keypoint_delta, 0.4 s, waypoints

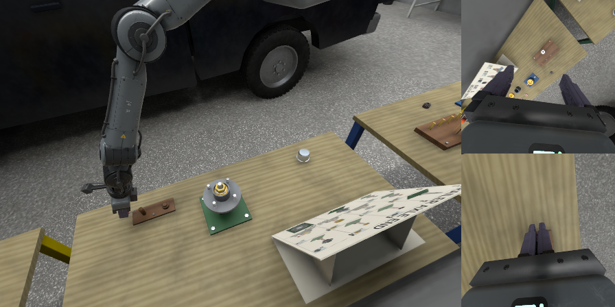R -422 640 331, -32 94 -12, -34 0 94, 7. L 850 61 633, 3 98 -20, -79 14 59, 94. Base. Camera 696, -6 74 67, 100 8 0

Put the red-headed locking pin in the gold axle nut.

R547452498498499506503499493 L500500500 B500500500
